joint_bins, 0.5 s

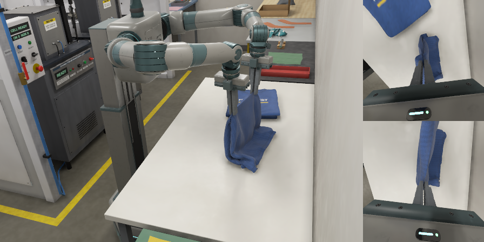R joints 110 49 -113 114 -79 72 -15, 560 -244 1054, 3 11 -99, 97 -25 0, 4. L joints 95 13 -93 88 -82 83 -30, 614 -35 1054, -4 -10 -99, 97 -25 -1, 6. Torso joints 771. Base. Camera 794 -1426 1687, -32 81 -49, 94 33 -7

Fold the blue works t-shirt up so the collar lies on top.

128 128 128 128 128 128 128 0 128 128 128 128 128 128 128 14 128 128 128 128
